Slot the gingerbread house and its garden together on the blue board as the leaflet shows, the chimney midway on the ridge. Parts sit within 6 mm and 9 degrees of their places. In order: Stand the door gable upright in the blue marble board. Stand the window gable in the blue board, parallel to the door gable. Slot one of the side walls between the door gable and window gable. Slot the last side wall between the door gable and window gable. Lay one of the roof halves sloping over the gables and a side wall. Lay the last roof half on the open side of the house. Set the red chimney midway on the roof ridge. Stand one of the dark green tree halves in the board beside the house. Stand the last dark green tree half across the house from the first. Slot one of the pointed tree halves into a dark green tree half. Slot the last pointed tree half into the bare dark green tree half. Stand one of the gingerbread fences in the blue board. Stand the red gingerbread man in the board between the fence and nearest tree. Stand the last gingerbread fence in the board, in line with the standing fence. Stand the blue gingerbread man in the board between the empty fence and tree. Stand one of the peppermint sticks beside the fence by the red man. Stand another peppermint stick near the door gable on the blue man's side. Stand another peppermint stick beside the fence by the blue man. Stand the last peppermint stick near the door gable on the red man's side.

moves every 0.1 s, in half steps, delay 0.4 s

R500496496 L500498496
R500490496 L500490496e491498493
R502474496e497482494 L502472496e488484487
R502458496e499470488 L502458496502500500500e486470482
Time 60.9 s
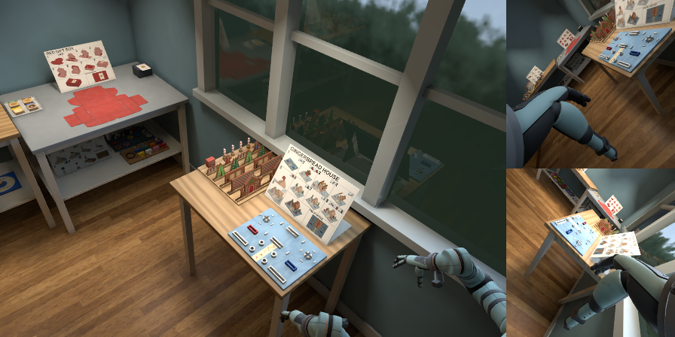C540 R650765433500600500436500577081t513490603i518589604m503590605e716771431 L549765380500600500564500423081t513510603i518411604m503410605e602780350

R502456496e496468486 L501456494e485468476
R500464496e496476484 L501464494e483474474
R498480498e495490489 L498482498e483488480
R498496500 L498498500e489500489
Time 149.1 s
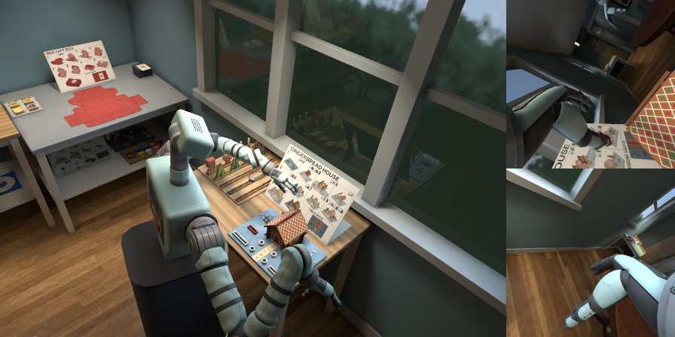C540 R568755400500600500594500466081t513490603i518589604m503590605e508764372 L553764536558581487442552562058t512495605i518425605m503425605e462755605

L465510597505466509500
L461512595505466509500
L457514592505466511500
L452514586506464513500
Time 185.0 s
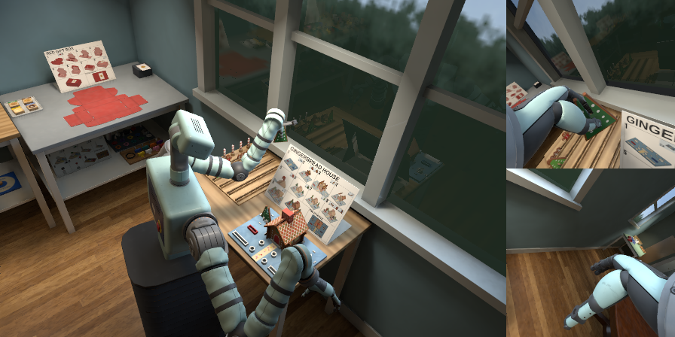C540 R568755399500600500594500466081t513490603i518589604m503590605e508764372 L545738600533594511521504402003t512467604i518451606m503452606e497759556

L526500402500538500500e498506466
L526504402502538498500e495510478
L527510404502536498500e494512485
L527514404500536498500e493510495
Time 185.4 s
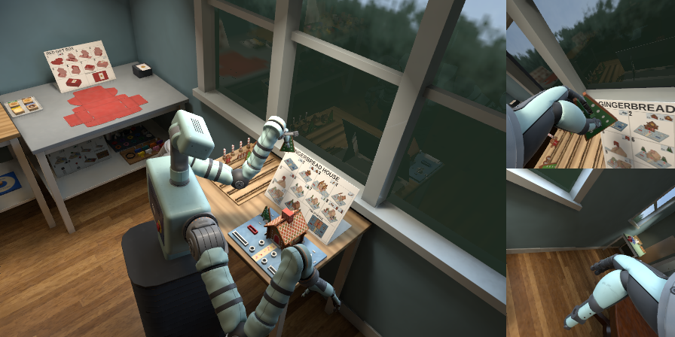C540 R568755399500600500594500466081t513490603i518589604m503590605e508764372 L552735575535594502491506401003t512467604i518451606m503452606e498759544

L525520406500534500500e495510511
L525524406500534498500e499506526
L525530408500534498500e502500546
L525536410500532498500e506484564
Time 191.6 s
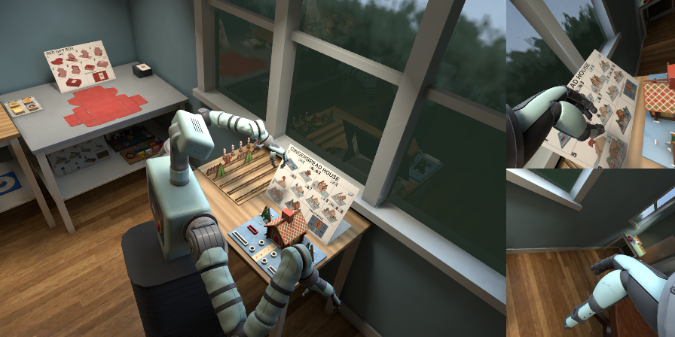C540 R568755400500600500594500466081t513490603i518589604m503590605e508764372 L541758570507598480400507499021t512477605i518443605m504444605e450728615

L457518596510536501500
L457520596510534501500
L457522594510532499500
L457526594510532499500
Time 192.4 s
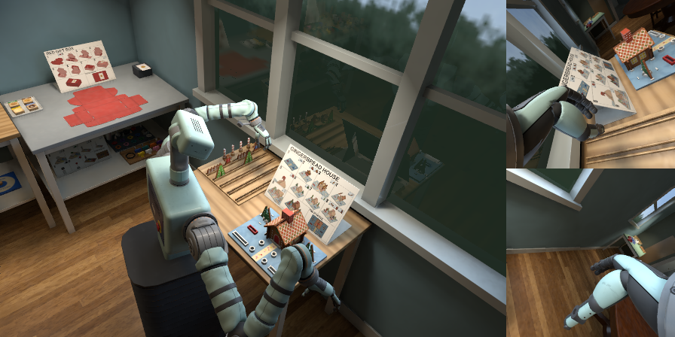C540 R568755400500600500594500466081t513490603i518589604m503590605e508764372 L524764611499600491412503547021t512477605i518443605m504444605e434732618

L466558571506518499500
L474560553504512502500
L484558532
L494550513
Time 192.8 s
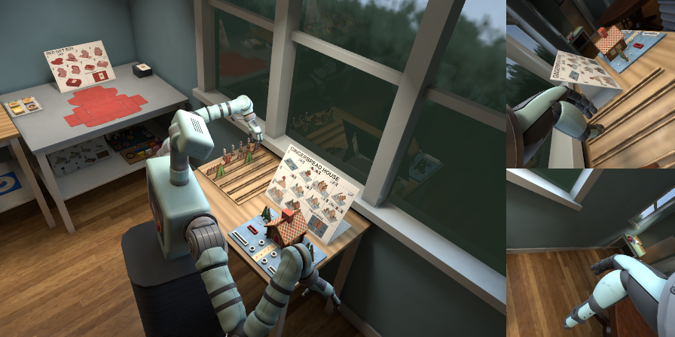C540 R567755400500600500594500466081t513490603i518589604m503590605e508764372 L514773634500600497427502568021t512477605i518443605m504444605e437736617

L498526504
L498506500
hold
hold
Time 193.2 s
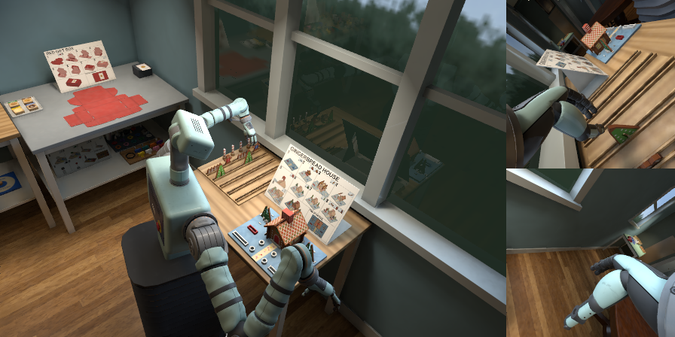C540 R567755400500600500594500466081t513490603i518589604m503590605e508764372 L509785647500600499433501574021t512477605i518443605m504444605e445741615

L500516496
L500534496
L498538496502500500500
L498532496
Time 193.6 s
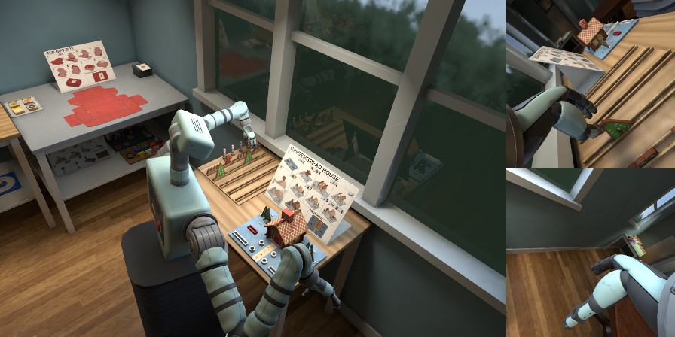C540 R567755400500600500594500466081t513490603i518589604m503590605e508764372 L508790648500600500433500575021t512477605i518443605m504444605e446743614

L496518498
L498504498
L500498496500502498500
hold
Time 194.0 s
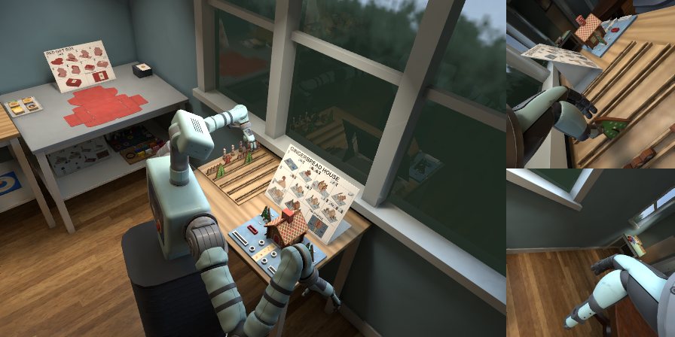C540 R567755400500600500594500466081t513490603i518589604m503590605e508764372 L508796647499600500433500575021t512477605i518443605m504444605e447746614

L498496498500500500500
hold
Lt501494500i500503500m500504500
Lt500495500
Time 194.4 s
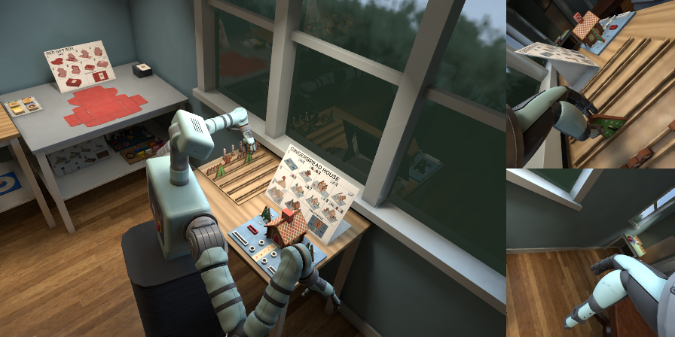C540 R567755400500600500594500466081t513490603i518589604m503590605e508764372 L508799647500600500434500575021t512477605i518443605m504444605e447747613

Lt500494500i500503500
Lt501493499i500503500m499504500
Lt501493499i500503500m499504500
Li500503500
Li500503500m500504500
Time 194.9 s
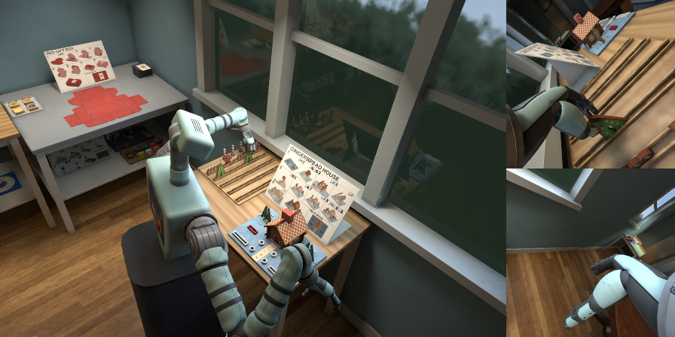C540 R567755400500600500594500466081t513490603i518589604m503590605e508764372 L508799647500600500434500575015t513474605i518445605m504446605e447747613

Lt500496499i500503500m501504500
Lt500493499i500503500
Li500503500m501504500
Lt499492498i500503500m501505499
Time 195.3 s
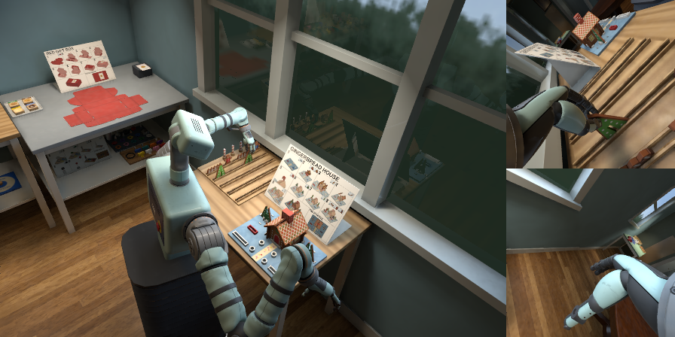C540 R568755400500600500594500466081t513490603i518589604m503590605e508764372 L508799647500600500434500575005t513467604i518449605m503450606e447747613

Lt499491497
Lt499492497
L498496500
L498486500
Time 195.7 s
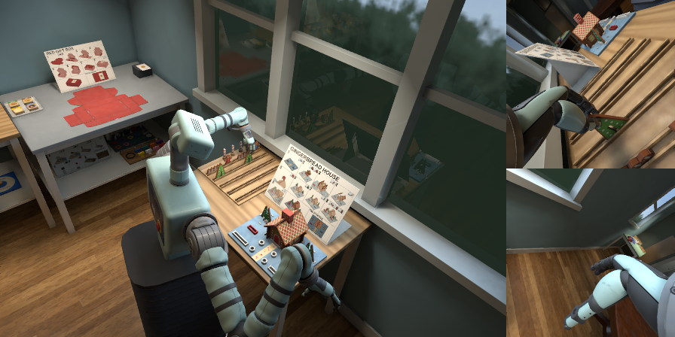C540 R567755400500600500594500466081t513490603i518589604m503590605e508764372 L508799647500600500434500575003t513467605i518450606m504451607e447747613

L498472498
L498462498
L496462498
L498476498
Le502488500
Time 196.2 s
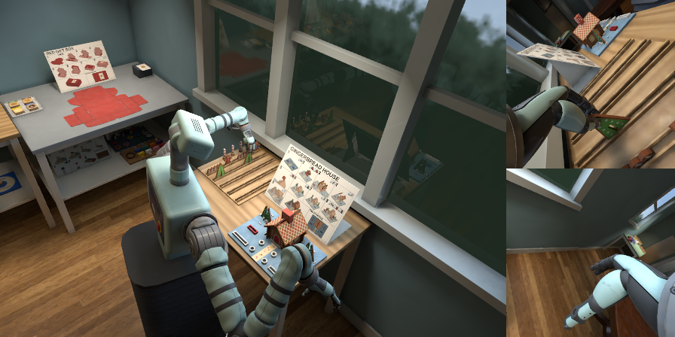C540 R568755400500600500594500466081t513490603i518589604m503590605e508764372 L508797647500600500434500575003t513466605i518450606m505451607e447747613

hold
hold
L502482482
L508466463
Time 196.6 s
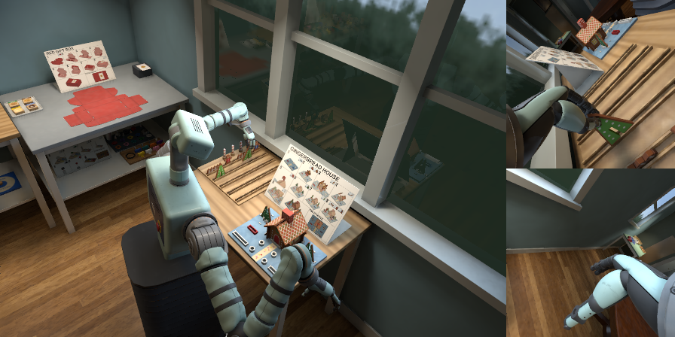C540 R567755400500600500594500466081t513490603i518589604m503590605e508764372 L508792647500600500434500575003t513466604i518450607m505451607e445744614

L511464438498500498500
L516466415498502496500
L518468403496502497500
L520470399496502497500
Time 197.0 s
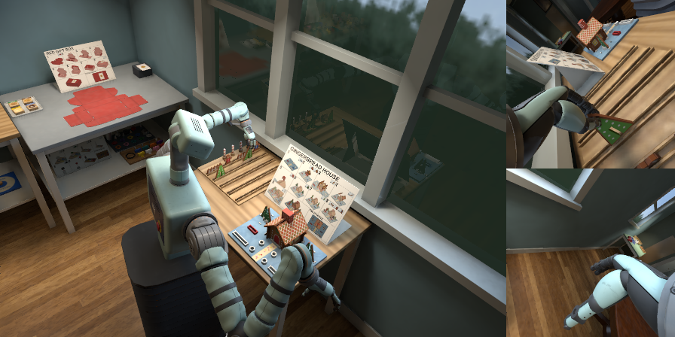C540 R568755400500600500594500466081t513490603i518589604m503590605e508764372 L509790645500600500434500575003t513466604i518450607m505451607e444743615

L522472397496502497500
L522472397496502497500
L522474397494502497500
L522474399493502495500
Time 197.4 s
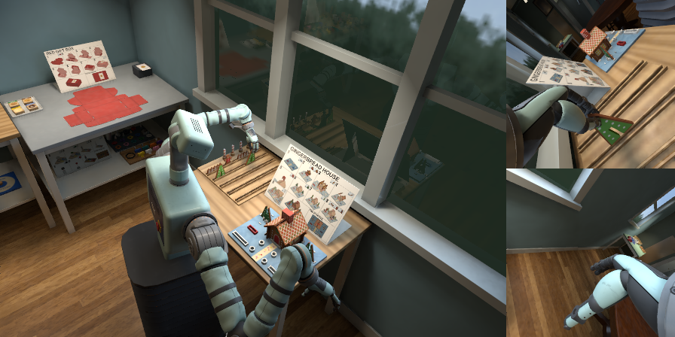C540 R567755400500600500594500466081t513490603i518589604m503590605e508764372 L513783627502600499434502576003t513466604i518450607m505451607e434741617

L522474397
L522476397496502497500
L522476397493502495500
L522478397
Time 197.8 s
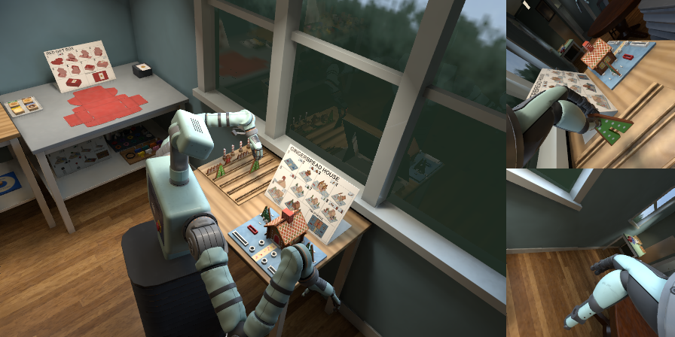C540 R568755400500600500594500466081t513490603i518589604m503590605e508764372 L518778604504600497436505576003t513466604i518450607m505451607e431739617

L522480397496502497500
L524480396496502497500
L522482397496502497500
L520482399496502497500
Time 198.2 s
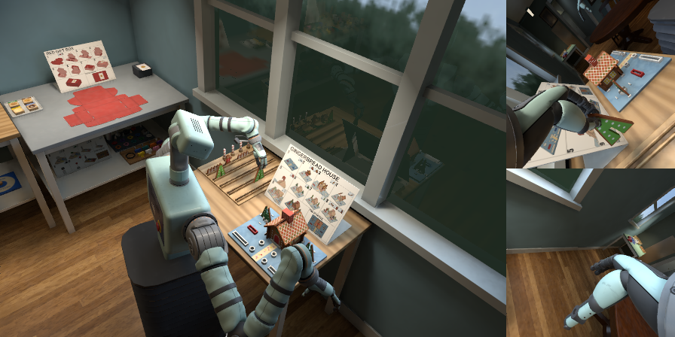C540 R568755400500600500594500466081t513490603i518589604m503590605e508764372 L523773582506600494436509577003t513466604i518450607m505451607e435740617

L520486403496502497500
L518492413498502496500
L511506438498500496500
L506518463
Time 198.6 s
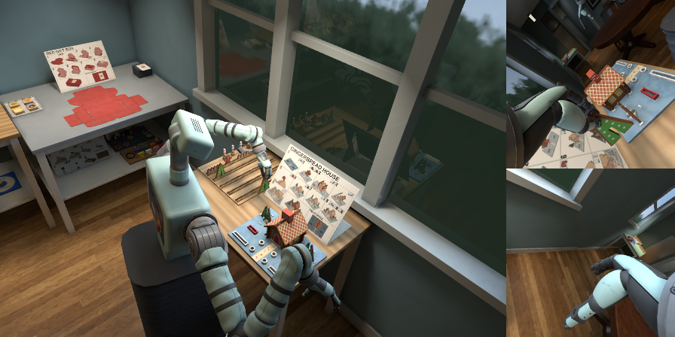C540 R568755400500600500594500466081t513490603i518589604m503590605e508764372 L528770559508599492438512577003t513466604i518450607m505451607e446741615

L500514484
hold
hold
hold
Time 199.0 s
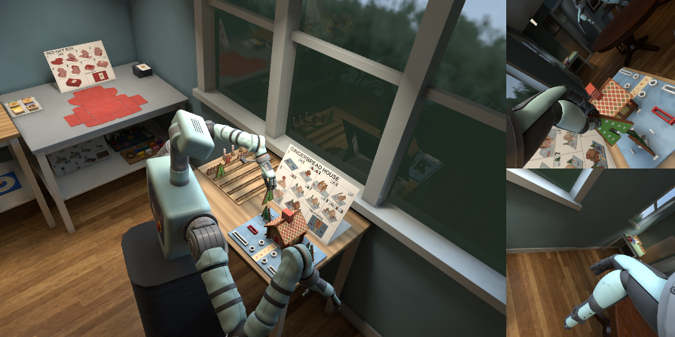C540 R568755399500600500594500466081t513490603i518589604m503590605e508764372 L532770542510599490438514577003t513466604i518450607m505451607e458743610

hold
hold
L498498502
hold
